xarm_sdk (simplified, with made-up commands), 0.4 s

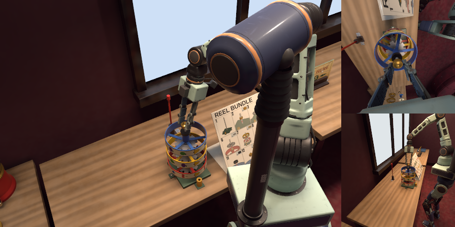R 326 273 295, -15 26 -95, -88 -47 1, 31. Base. Camera -551 376 1166, 73 -4 -68, -13 -99 -7
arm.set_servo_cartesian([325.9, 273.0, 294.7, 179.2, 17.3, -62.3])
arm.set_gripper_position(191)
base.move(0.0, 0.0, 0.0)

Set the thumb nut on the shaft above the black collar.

arm.set_servo_cartesian([326.4, 273.8, 280.5, 179.2, 17.2, -62.2])
arm.set_gripper_position(278)
base.move(0.0, -0.1, 0.0)
